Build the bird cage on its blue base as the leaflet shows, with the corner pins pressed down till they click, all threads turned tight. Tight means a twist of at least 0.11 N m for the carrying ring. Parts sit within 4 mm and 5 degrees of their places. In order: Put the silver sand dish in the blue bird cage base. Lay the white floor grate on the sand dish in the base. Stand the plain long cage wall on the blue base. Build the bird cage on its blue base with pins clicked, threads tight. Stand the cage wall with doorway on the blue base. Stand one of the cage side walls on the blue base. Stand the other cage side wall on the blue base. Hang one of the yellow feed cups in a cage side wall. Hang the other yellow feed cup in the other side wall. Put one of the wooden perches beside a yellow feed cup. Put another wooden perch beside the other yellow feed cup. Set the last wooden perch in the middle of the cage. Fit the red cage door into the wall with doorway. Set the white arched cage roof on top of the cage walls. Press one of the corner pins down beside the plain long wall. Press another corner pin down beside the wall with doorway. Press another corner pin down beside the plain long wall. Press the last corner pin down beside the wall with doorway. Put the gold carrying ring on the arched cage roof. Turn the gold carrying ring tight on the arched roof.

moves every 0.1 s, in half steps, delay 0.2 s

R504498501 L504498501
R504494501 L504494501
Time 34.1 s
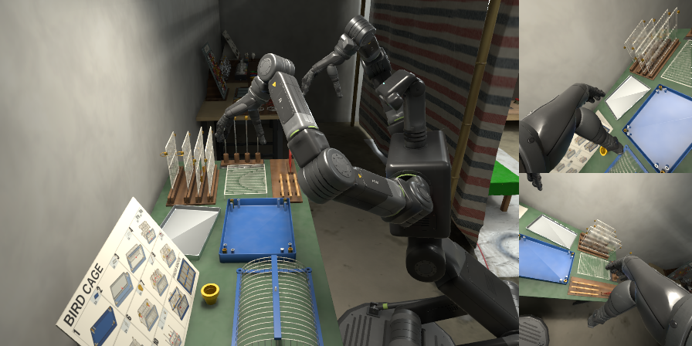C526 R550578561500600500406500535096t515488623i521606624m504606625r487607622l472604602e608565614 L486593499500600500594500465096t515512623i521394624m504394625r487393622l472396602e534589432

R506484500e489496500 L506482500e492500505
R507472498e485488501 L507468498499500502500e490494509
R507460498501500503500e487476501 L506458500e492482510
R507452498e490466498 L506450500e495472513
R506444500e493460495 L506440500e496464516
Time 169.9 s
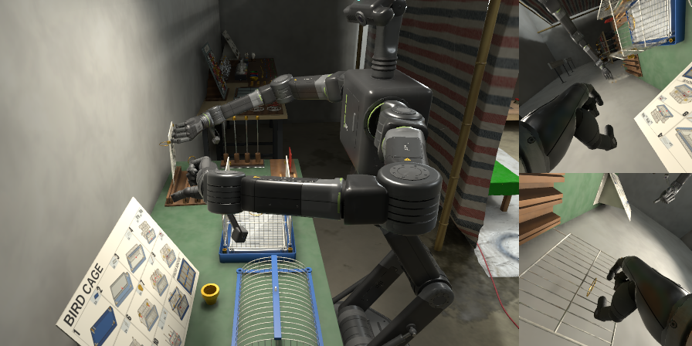C526 R412629596404517480521500402023t517520607i517572608m506544563r490542556l478542551e526590633 L454600439415536539459501409027t516482607i516424607m506456574r490460566l479461560e558575382

R589494470500456500500
R589496470500458500500
R589496470502458501500
R589494470502456501500
R589494470501456498500
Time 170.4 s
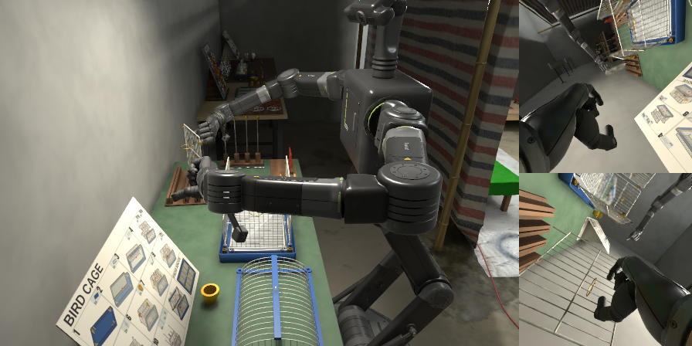C526 R433628588415517450550501414023t517520607i517572608m506544563r490542556l478542551e531586638 L454600439415536539459501409027t516482607i516424607m506456574r490460566l479461560e558575383

R589494470501456498500
R587496469500456500500e503488503
R588496467500456500500
R588494467500456500500
R588494467500456500500
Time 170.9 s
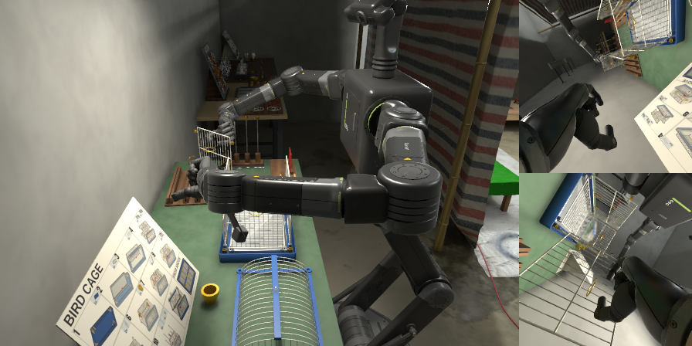C526 R455627580438518424578501437023t517520607i517572608m506544563r490542556l478542551e534584640 L454600439415536539459501409027t516482607i516424607m506456574r490460566l479461560e558575383

R588494467500456500500
R586496467500458500500
R585496469502458501500e494490498
R586496467503456499500e490488494
R581496463501458498500
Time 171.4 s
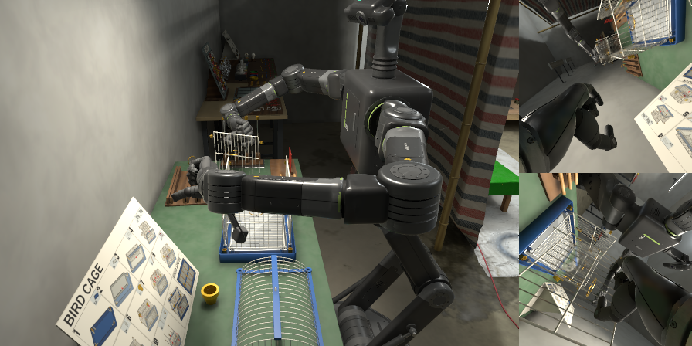C526 R479627570472518406596501472023t517520607i517572608m506544563r490542556l478542551e534582641 L454600439415536539459501409027t516482607i516424607m506456574r490460566l479461560e558575383

R562506445500468500500
R540514436500480500500
R521512452500490500500
R508504479
hold
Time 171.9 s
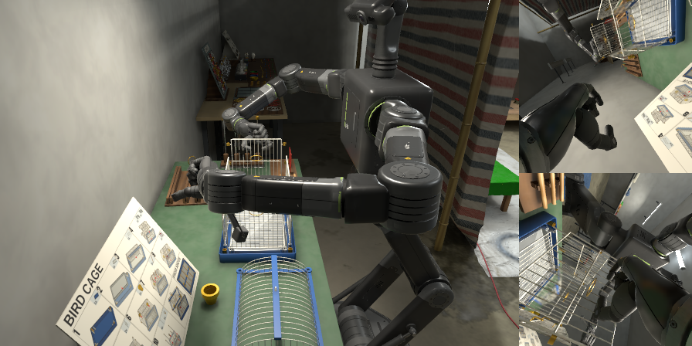C526 R495629558498519402600501498023t517520607i517572608m506544563r490542556l478542551e530583638 L454600439415536539459501409027t516482607i516424607m506456574r490460566l479461560e558574383

hold
hold
hold
hold
R502512494
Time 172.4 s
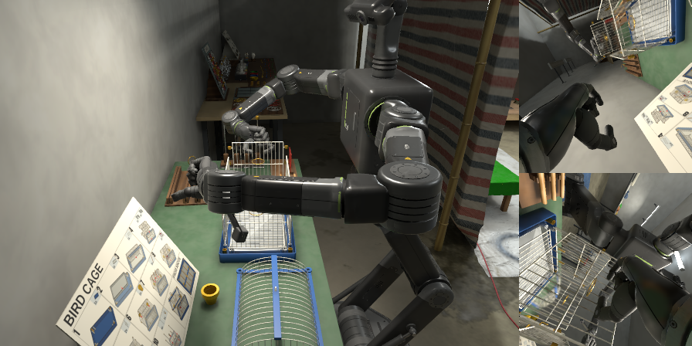C526 R495629556498519402600501499023t517520607i517572608m506544563r490542556l478542551e530583638 L454600439415536539459501409027t516482607i516424607m506456574r490460566l479461560e558574383

R502524490
R503532493
R503526497
R504516501
hold
hold
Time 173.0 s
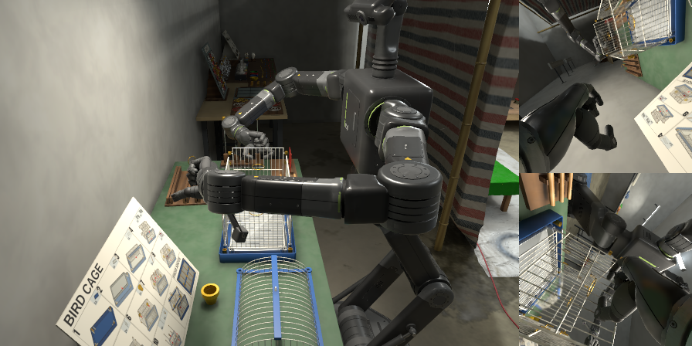C526 R495635555498518402600501499023t516520607i517572608m506544563r490542556l478542551e528586636 L454600439415536539459501409027t516482607i516424607m506456574r490460566l479461560e558574383

R502498501
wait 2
R502510501
R502522501
R502528501e494506493
R502526501
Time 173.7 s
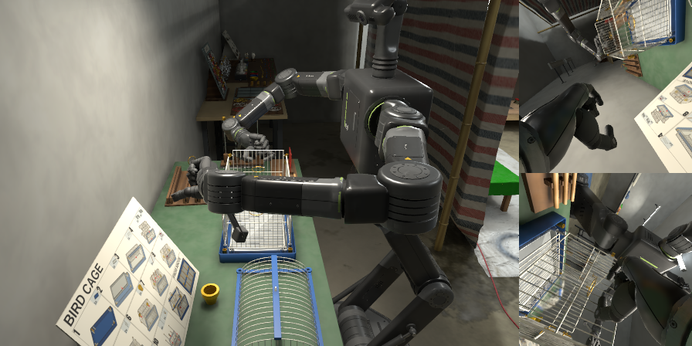C526 R495637555498519402600501499023t516520607i517572608m506544563r490542556l478542551e528587635 L454600439415536539459501409027t516482607i516424607m506456574r490460566l479461560e558574383

R502516501
R504506501
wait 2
Rt501504499i501496499r500501500
Rt501500500i500499500r500500499
Rt500499500i500501500r500499500
Rt500498500i500502500r500499500
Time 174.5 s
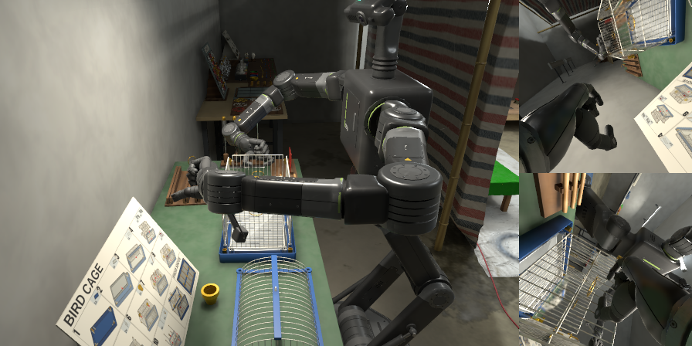C526 R495641555498518402600501499023t516520607i517572608m506544563r490542556l478542551e526588634 L454600439415536539459501409027t516482607i516424607m506456574r490460566l479461560e558575383

Rt499497500i500503500
Rt499497500i499504500r500501500
hold
Rt500499500m500500501r500500501l500500501
R501498509t501500500i500501500m500499505r500500503l500499501
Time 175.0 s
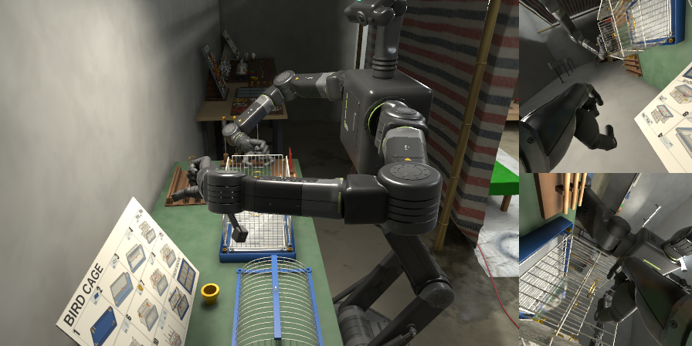C526 R495641555498519402600501499028t515517607i516575608m506544563r490542556l478542551e526588634 L454600439415536539459501409027t516482607i516424607m506456574r490460566l479461560e558575383

R500498522m500499505r500500503l500499501
R501498537t500501499m500500506r500499503l501497503
R502498546t500501499m500500505r500497504l501499505
R503498559m500500505r500497504
R502498574l500500503
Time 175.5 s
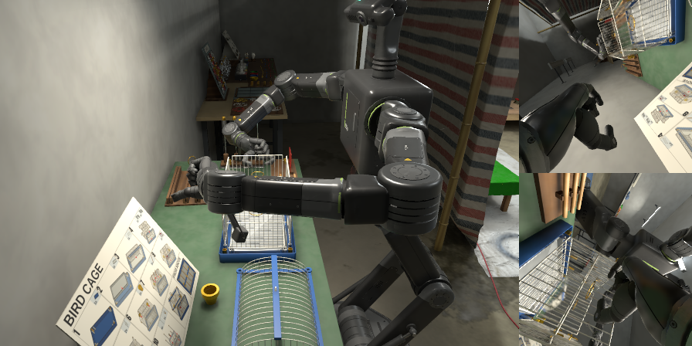C526 R495641560498519402600501499029t516517607i516577608m506544570r490541560l479539553e529588636 L454600439415536539459501409027t516482607i516424607m506456574r490460566l479461560e558575383

R502498567m500500502r500500502l500499502
R503498537l500500502
R503498510500500500500r500501501l500500502
Rr500501501
Rr500501501
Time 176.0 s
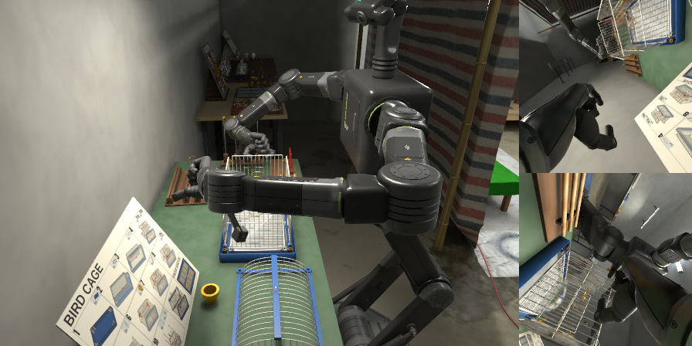C526 R496641573498518402600501499028t516517606i516577608m506543574r490539564l479539558e532588639 L454600440415536539459500409027t516482607i516424607m506456574r490460566l479461560e558575383

Rr500501501
R502500501r500501501
hold
Rr500500501
hold
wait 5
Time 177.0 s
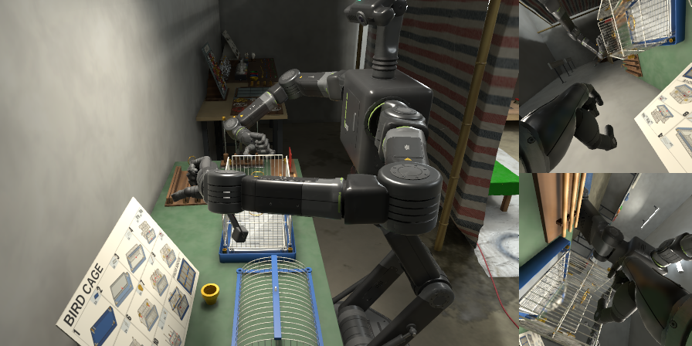C526 R495641572498519402600501498028t516517606i516577608m506543574r490540566l478539559e532588639 L454600439415536539459501409027t516482607i516424607m506456574r490460566l479461560e558575383

Lt500501500i500499502m500500501
Lt501505508i500493511m500499512
Lt502514515i501482517m499486535
Lt499523516i505475514m499463547
Lt499523508i507480505m500443537
Li504493500m501451516
Lt499507498i504498499
Li502496499m501489499
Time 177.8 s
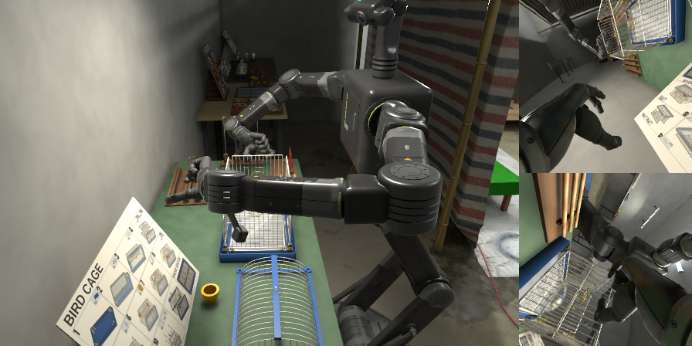C526 R495641572498519402600501498028t516517606i516577608m506543574r490540566l478539559e532588639 L454600439415536539459501409088t516507624i521397625m505412626r490460566l479461560e558575383

hold
Lt500501500
hold
hold
hold
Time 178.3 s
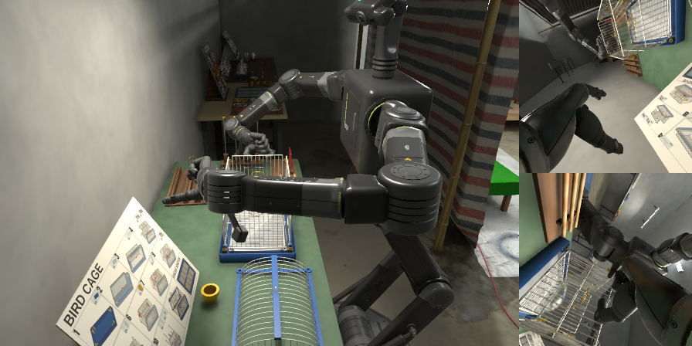C526 R495641572498519402600501498028t516517606i516577608m506543574r490540566l478539559e532588639 L454600439415536539459501409096t515513623i524395624m506394625r490460566l479461560e558575383

R475472488495516502500e501488503 L492494503512490496500t500491502i500503501m500504500
R446444473490530505500 L480492507524482492500t500486501i500509501m500509500
R432426465486538508500 L476492508530478490500t500484501i500512501m500513500
R432428465486538508500 L474496505530478488500t500489500i500511500m500512500
R433426468485540505500 L475498503530476488500t500495500i500509499m500510500
R432426471485540505500 L476500501531476486500t500498500i500504500m500505500
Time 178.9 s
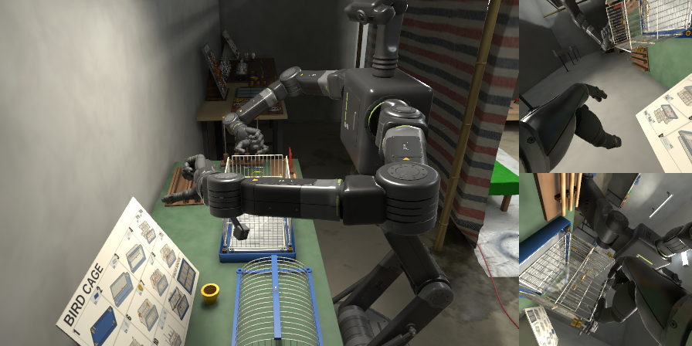C526 R484631567479512403598504479028t516517606i516577608m506543574r490540566l478539559e534585640 L450599440413535534470517406077t515497624i523406626m506404625r490460566l479461560e557576383

R431426478486540503500 L479504498529476486500t500498500i500499500m500501500
R430426486485540501500 L481506495529476486500t500499500i500501500m500502500
R432426493484540498500 L481510493528476483500
R432428497484540498500e506484507 L482514491526476482500
R435428501484538496500e505488504 L483518489527476480500
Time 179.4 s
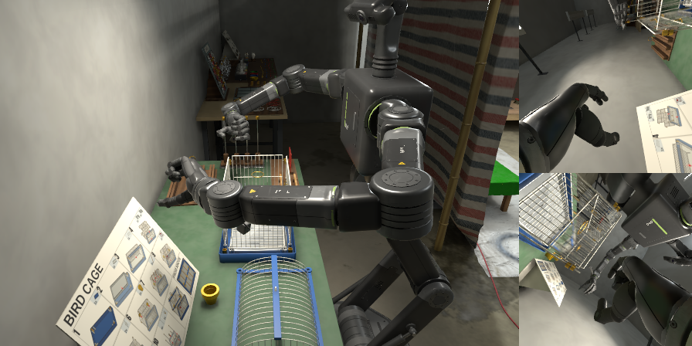C526 R465613562448500415585501448028t516517606i516577608m506543574r490540566l478539559e536583642 L444601439411539525493543410067t515494624i523411625m506412625r490460566l479461560e556579383

R436430505483538494500e507492505 L486522486527476480500
R439432513482538491500 L488522487525478480500
R442440516483538489500 L490532487524478477500
R445436521484536487500 L492530486524478477500
R448438525482536486500 L497534486524478477500
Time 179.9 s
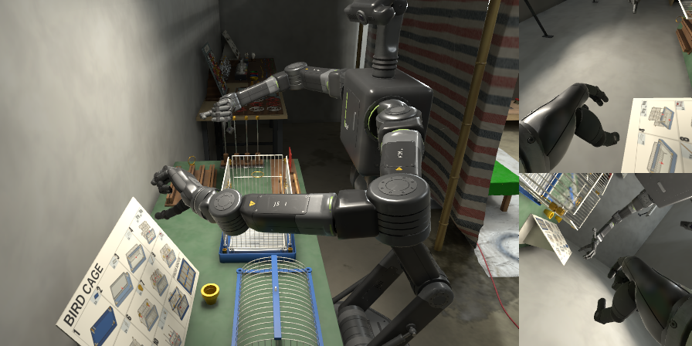C526 R448596564423494436564488424028t516517606i516577608m506543574r490540566l478539559e537580643 L440607436415550518519561423066t515494624i523412625m506413625r490460566l479461560e556582383

R451442528482534485500 L499538487522478476500
R454448531483534483500 L501540487523478474500
R459452534482532480500 L502544488522480472500
R463458535480532479500 L506546490522480472500
R467462536481530478500 L508546490522480472500
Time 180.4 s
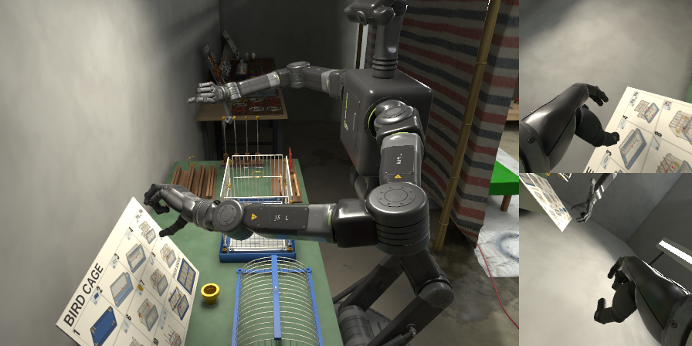C526 R434582571407498462536469412028t516517606i516577608m506543574r490540566l478539559e539579644 L439617432424564514546567443066t515494624i523412625m506413625r490460566l479461560e557587384

R470466538481528478500 L513550490520480471500
R475468537482526476500 L516550491520482471500
R479476537482526474500 L519552495520482471500
R486480535480524473500 L522550498520484471500
R491486533481522471500 L524552499519484469500
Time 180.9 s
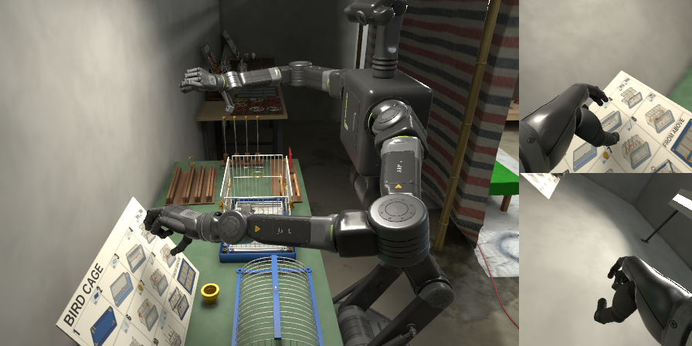C526 R425574581402513485506450413028t516517606i516577608m506543574r490540566l478539559e540578645 L442631430440579516571561464066t515494624i523412625m506413625r490460566l479461560e558593384

R497492531480518469500 L528552500519484467500
R499494530480518469500 L532554502519484467500
R505500526481516467500 L535554503517486466500
R511504521483514466500 L538554506517486466500
R519506518483510466500e515472506 L542550508517488466500
